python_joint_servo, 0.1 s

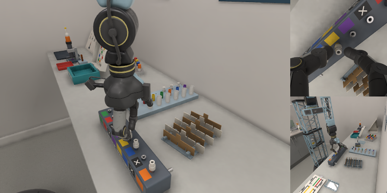R joints 27 69 3 113 3 -3 -77, 532 -201 97, 3 3 -100, 67 74 4, 19, tips 0 -22 176, 30 124 157, 0 20 178, -30 123 158. Torso joints 858. Base. Camera 405 -584 434, 37 78 -50, 90 -44 -2
arm.servo_j([0.465, 1.206, 0.044, 1.970, 0.055, -0.047, -1.343])
arm.gripper.move(0.019)
arm.move_thumb(0.000, -0.022, 0.176)
arm.move_index(0.030, 0.124, 0.157)
arm.move_middle(0.000, 0.020, 0.178)
arm.move_ring(-0.030, 0.123, 0.158)
torso.move(0.858)
base.move(0.000, 0.000, 0.000)

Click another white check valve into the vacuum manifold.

arm.servo_j([0.464, 1.211, 0.043, 1.966, 0.055, -0.047, -1.342])
arm.gripper.move(0.011)
arm.move_thumb(0.000, -0.019, 0.175)
arm.move_index(0.030, 0.124, 0.158)
arm.move_middle(0.000, 0.017, 0.178)
arm.move_ring(-0.030, 0.124, 0.157)
